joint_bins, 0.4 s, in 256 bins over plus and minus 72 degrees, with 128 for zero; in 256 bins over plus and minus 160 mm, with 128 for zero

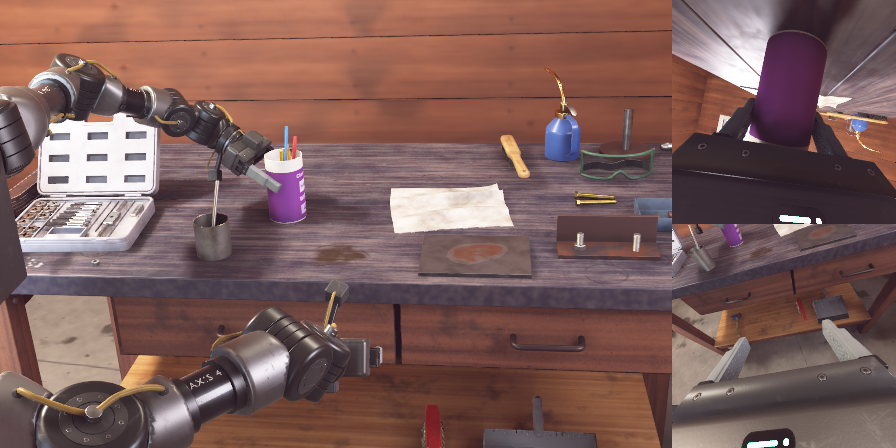R joints 72 9 -78 70 -43 15 -125, 589 133 912, -2 87 -50, 100 2 0, 102. L joints 101 100 -133 59 -2 52 73, 377 800 904, 83 -24 -50, 28 96 0, 73. Torso joints 694. Camera 796 -956 1609, -16 90 -41, 99 15 -6

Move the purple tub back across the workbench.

128 128 128 128 128 128 128 236 128 128 128 128 128 128 128 237 128
